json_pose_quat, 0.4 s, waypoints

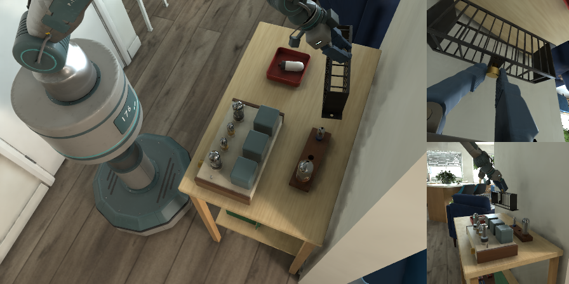R 799 187 242, 66 9 -74, -14 99 0, 23. Camera 687 -519 1038, -20 41 -89, 97 22 -11
{"arm": {"position": [0.799, 0.187, 0.242], "rotation": [0.358, -0.065, 0.931, 0.026], "gripper": 0.023}}

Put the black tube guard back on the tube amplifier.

{"arm": {"position": [0.694, 0.100, 0.299], "rotation": [0.353, -0.068, 0.933, 0.025], "gripper": 0.000}}
